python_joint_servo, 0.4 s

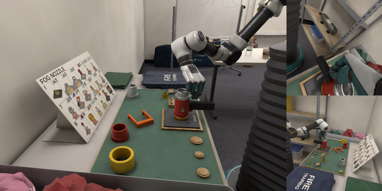R joints 19 25 96 61 -100 -63, 452 -270 133, 0 -1 -100, 24 97 -1, 0, tips 16 44 123, 23 49 125, 6 45 122, -10 42 58, -21 41 51. Torso joints 447. Base. Camera 1087 192 490, -55 -72 -42, -79 62 -2
arm.servo_j([0.330, 0.433, 1.670, 1.061, -1.741, -1.096])
arm.gripper.move(0.000)
arm.move_thumb(0.016, 0.044, 0.123)
arm.move_index(0.023, 0.049, 0.125)
arm.move_middle(0.006, 0.045, 0.122)
arm.move_ring(-0.010, 0.042, 0.058)
arm.move_little(-0.021, 0.041, 0.051)
torso.move(0.447)
base.move(0.000, 0.000, 0.000)

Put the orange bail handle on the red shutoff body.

arm.servo_j([0.300, 0.455, 1.765, 1.098, -1.782, -1.053])
arm.move_thumb(0.019, 0.070, 0.110)
arm.move_index(0.019, 0.036, 0.119)
arm.move_middle(0.005, 0.037, 0.118)
arm.move_ring(-0.010, 0.044, 0.055)
arm.move_little(-0.022, 0.042, 0.050)
